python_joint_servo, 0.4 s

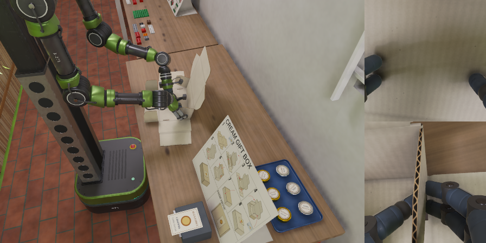R joints -4 -6 83 48 -55 64, 512 -133 32, 49 -1 -87, -3 -100 0, 0, tips 0 -8 143, 12 6 146, -12 5 146. L joints -22 4 75 39 -65 96, 455 7 20, 7 1 -100, -2 -100 -1, 94, tips 0 56 145, 12 -53 147, -12 -55 147. Torso joints 757. Base. Camera 427 -1092 1052, 5 67 -74, 99 -12 -4
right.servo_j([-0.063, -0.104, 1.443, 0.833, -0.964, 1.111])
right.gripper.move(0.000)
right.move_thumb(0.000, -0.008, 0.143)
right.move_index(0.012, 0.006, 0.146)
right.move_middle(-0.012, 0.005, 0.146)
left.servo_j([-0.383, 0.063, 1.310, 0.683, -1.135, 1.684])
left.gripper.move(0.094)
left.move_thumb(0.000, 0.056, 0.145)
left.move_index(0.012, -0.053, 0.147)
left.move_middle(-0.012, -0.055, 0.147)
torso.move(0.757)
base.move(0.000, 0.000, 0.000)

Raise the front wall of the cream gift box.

right.servo_j([-0.062, -0.090, 1.407, 0.835, -0.969, 1.105])
right.move_thumb(0.000, 0.010, 0.133)
right.move_index(0.012, -0.012, 0.138)
right.move_middle(-0.012, -0.011, 0.137)
left.servo_j([-0.272, -0.067, 1.556, 0.684, -1.273, 1.599])
left.gripper.move(0.055)
left.move_thumb(0.000, 0.036, 0.145)
left.move_index(0.012, -0.034, 0.147)
left.move_middle(-0.012, -0.035, 0.147)
